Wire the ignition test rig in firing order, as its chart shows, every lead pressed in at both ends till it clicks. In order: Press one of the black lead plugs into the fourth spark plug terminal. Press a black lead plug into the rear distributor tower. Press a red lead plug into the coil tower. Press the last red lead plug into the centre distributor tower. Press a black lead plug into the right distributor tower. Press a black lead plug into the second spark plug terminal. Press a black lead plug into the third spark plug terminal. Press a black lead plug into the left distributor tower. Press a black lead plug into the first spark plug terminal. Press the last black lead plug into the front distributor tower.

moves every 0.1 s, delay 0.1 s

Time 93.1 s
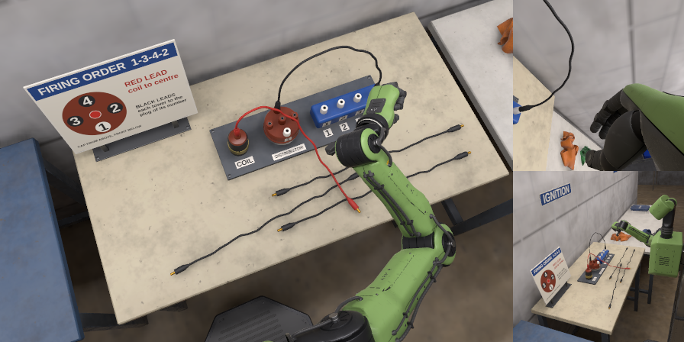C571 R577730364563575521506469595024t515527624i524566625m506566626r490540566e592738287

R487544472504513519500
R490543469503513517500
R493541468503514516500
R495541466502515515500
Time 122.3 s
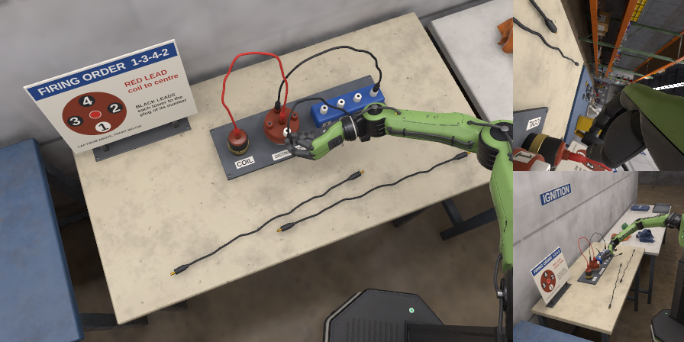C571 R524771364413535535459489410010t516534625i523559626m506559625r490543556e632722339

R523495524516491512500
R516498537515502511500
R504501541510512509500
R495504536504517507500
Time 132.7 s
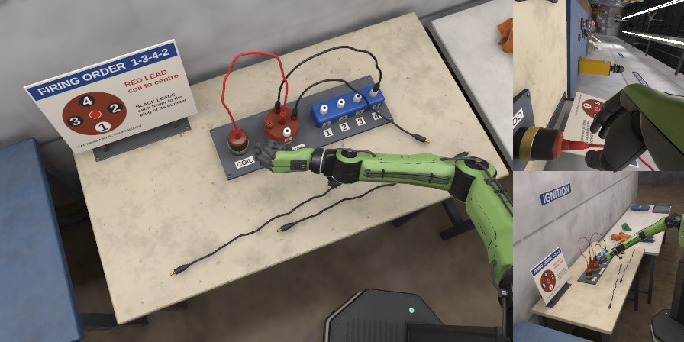C571 R505770356447546571415472455023t515527624i524566625m507566626r490541566e625746328

R511492454480515497500
R519494455482514496500
R527495456484512495500
R531496458486511495500
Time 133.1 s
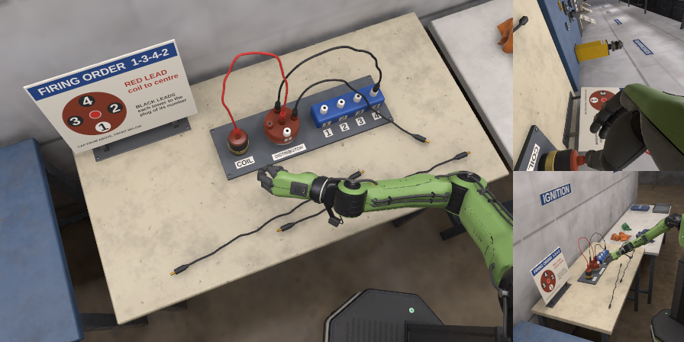C571 R511768337464567565407467483023t515527624i524566625m507566626r490541566e622754321

R534496460486512495500
R534497462484513496500
R529497467483514497500
R522497474484515498500
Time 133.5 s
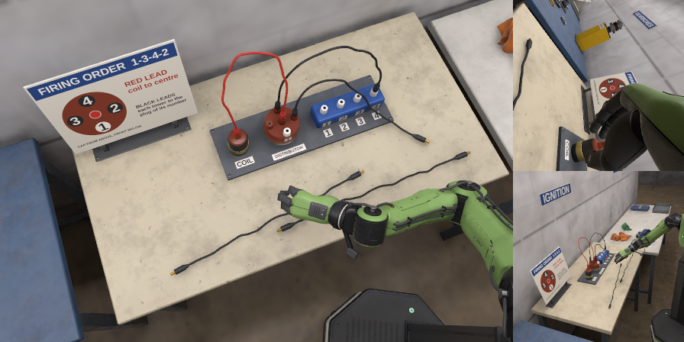C571 R524766321477581554405470505024t515527624i524566625m507566626r490541566e624758317

R511497482485514498500
R503498489488513499500
R499499495492508500500
hold
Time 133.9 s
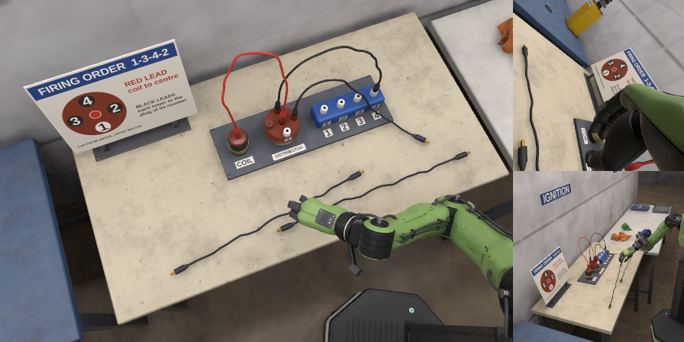C571 R529765313487591540408474529024t515527624i524566625m507566626r490541566e618764310

hold
hold
hold
hold
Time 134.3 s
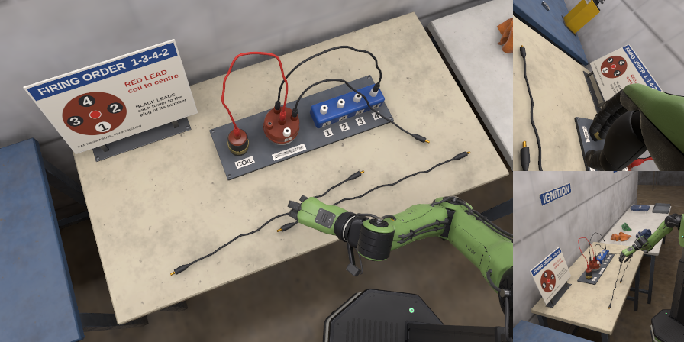C571 R529765313487591539408474530024t515527624i524566625m507566626r490541566e617765309

hold
R500500501
hold
hold
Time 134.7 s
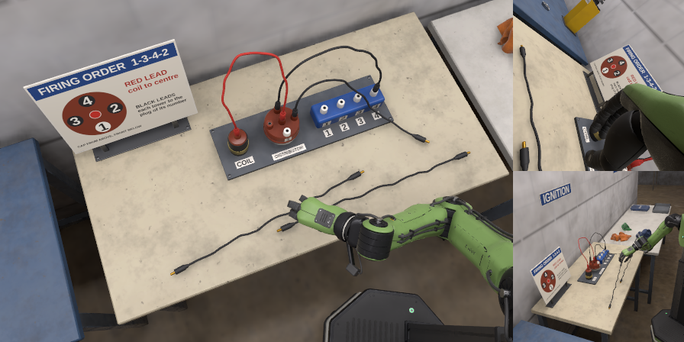C571 R529765313487591539408474530024t515527624i524566625m507566626r490541566e617765309

hold
B503500500
B511500498
B523500495
B536500492
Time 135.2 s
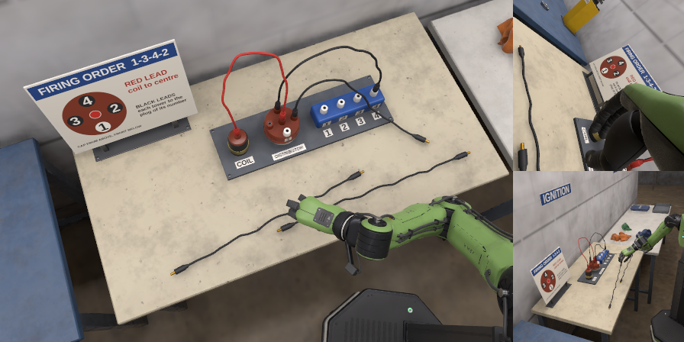C571 R527765314487591540408474530024t515527624i524566625m507566626r490541566e616765309

R496502501500500499500 B547500489
B557499487
B563499485
R499500500 B567499485
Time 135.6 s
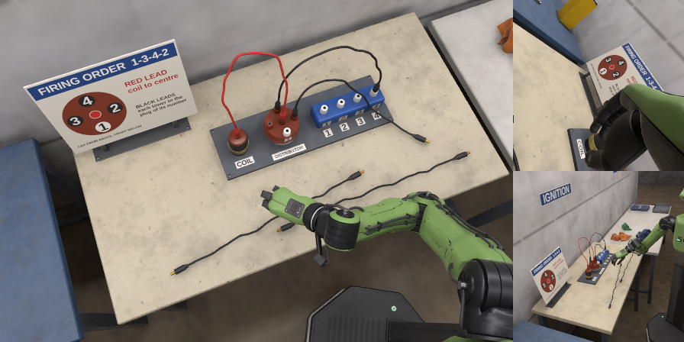C571 R510765320489591540409474533024t515527624i524566625m507566626r490541566e601765312

B569499485
B568499484
B564499486
B558499487
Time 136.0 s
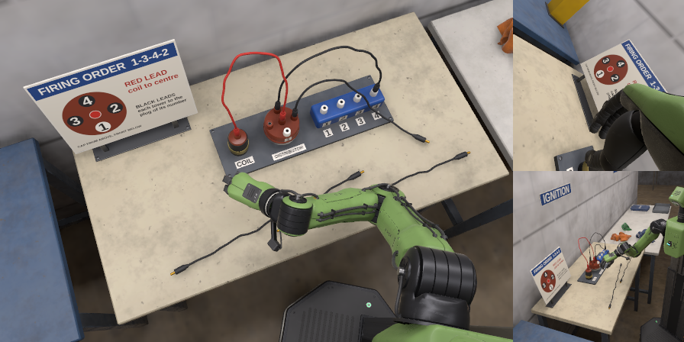C571 R487765329491591540411475537024t515527624i524566625m507566626r490541566e578765317

B550499489
B539500491
B527500495
B514500497
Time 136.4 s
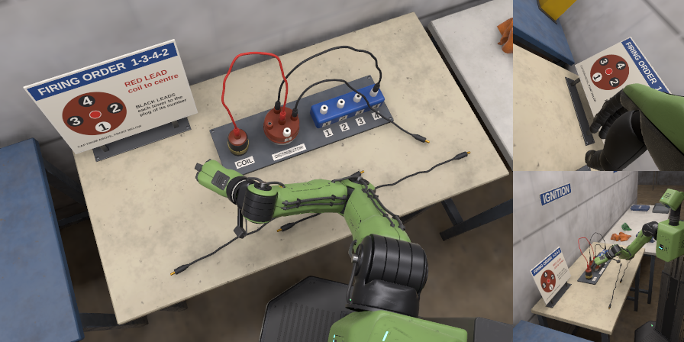C571 R471766336493591541412475540024t515527624i524566625m507566626r490541566e560765322

B505500496
B500500491
B499500481
B499500470
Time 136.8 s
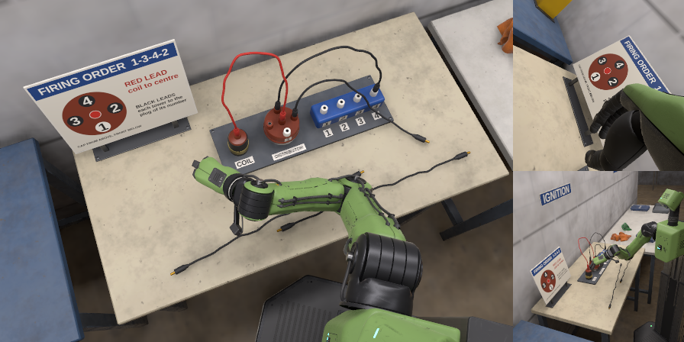C571 R472765338493591541413475541024t515527624i524566625m507566626r490541566e558765323

R500501501 B500500461
B500500453
B500500445
B500500438
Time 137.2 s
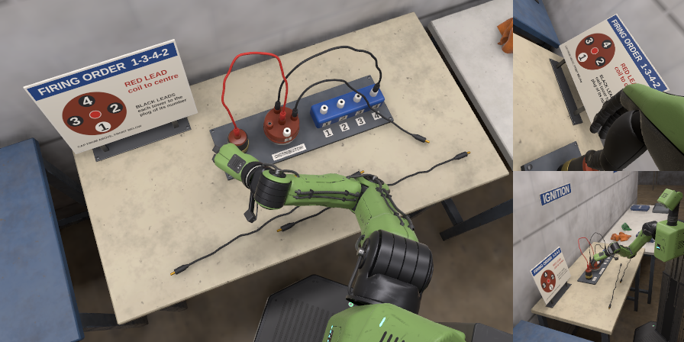C571 R485765348498591541418475551024t515527624i524566625m507566626r490541566e568764323

R501499500 B500500431
B500500425
R501500500500500500500 B500500421
B500500417
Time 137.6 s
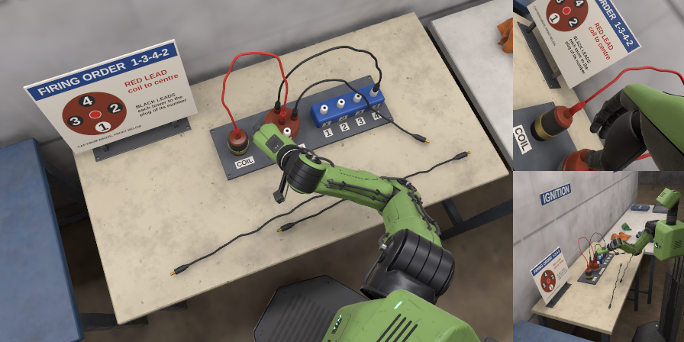C571 R511765361506591541430475567024t515527624i524566625m507566626r490541566e586764320

B500500415
B500500413
B500500413
B500500413
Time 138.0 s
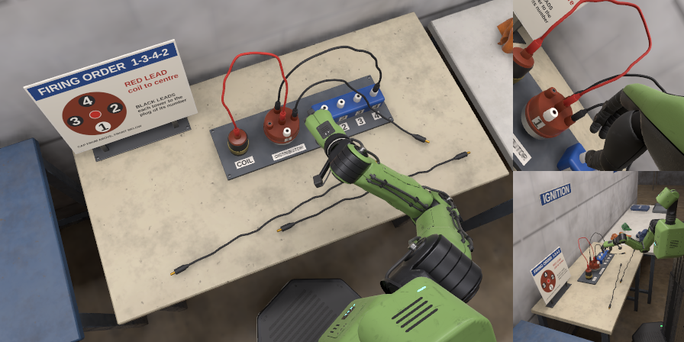C571 R544765369516591539448475581024t515527624i524566625m507566626r490541566e607764312

B500500416
B500500418
B500500422
B500500427
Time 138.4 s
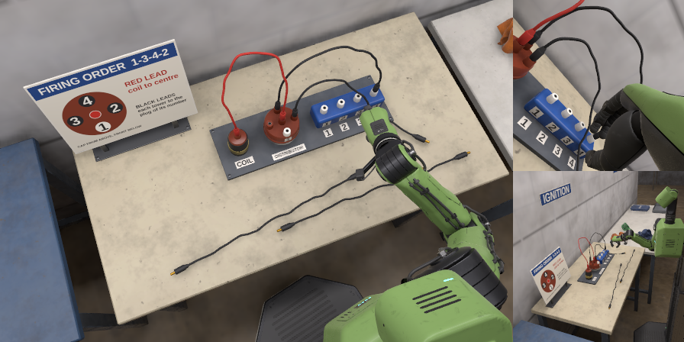C571 R578765370524591534469474591024t515527624i524566625m507566626r490541566e626764298

B500500434
B500500442
B500500449
B500500457
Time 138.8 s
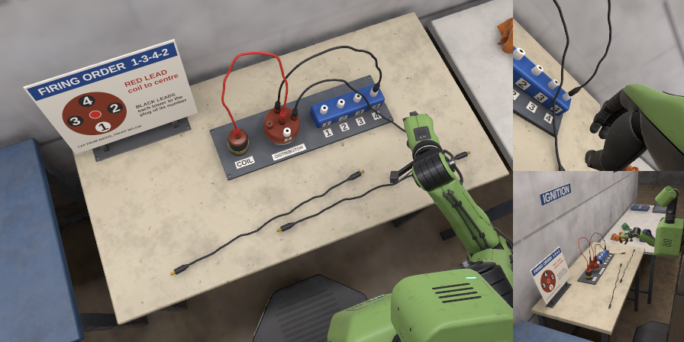C571 R604765364530591529486474596024t515527624i524566625m507566626r490541566e638764285

R499499501 B500500466
B500500476
B500500486
R499500500
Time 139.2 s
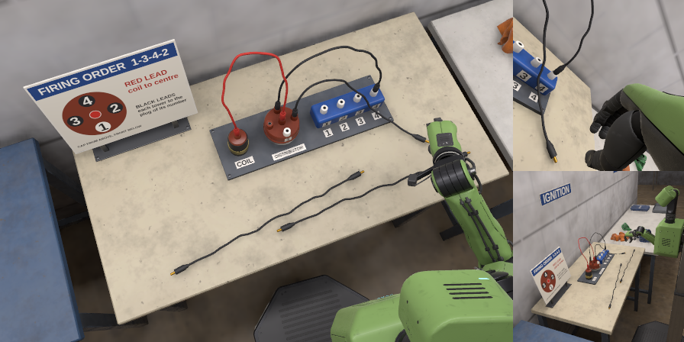C571 R616765360532591526494475597024t515527624i524566625m507566626r490541566e643765277

hold
R499500500
hold
hold
R502501505499503502500
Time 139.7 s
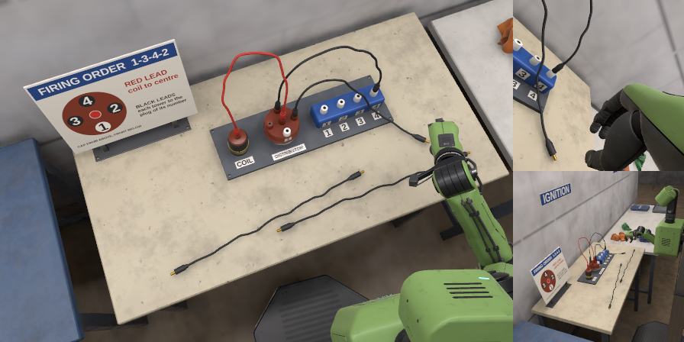C571 R616765360533591526495475597024t515527624i524566625m507566626r490541566e644765276

R504503510499506504500
R506505514498509505500
R507506516498510506500
R508507518497511507500
